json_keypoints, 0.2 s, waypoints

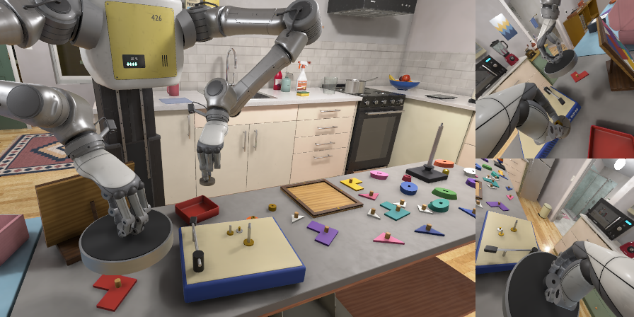R 565 -269 178, 0 0 -100, 94 35 0, 29, tips 15 29 134, 26 72 135, 6 75 135, -11 69 131. L 467 -9 170, 1 0 -100, -67 74 -1, 2, tips 16 -38 134, 17 -62 136, 7 -49 68, -11 -47 60. Camera 1049 -419 504, -69 62 -37, 66 75 3
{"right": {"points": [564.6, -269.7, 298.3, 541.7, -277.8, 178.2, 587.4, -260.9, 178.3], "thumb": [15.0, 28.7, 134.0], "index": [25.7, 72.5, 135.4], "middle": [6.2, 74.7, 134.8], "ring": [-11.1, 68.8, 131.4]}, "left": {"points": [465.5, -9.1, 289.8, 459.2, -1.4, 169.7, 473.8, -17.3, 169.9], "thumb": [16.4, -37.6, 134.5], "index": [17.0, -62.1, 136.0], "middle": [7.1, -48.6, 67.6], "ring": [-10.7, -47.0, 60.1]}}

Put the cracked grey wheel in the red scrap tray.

{"right": {"points": [564.7, -269.7, 300.0, 549.1, -275.2, 180.0, 580.4, -263.6, 180.0], "thumb": [13.0, 63.9, 119.9], "index": [23.1, 49.7, 127.4], "middle": [6.7, 61.0, 129.2], "ring": [-11.1, 68.7, 131.4]}, "left": {"points": [415.1, -1.7, 281.5, 408.5, 6.3, 161.5, 421.5, -9.6, 161.5], "thumb": [17.2, -50.7, 130.5], "index": [19.1, -48.1, 130.8], "middle": [7.1, -48.7, 67.6], "ring": [-10.7, -47.1, 60.1]}}
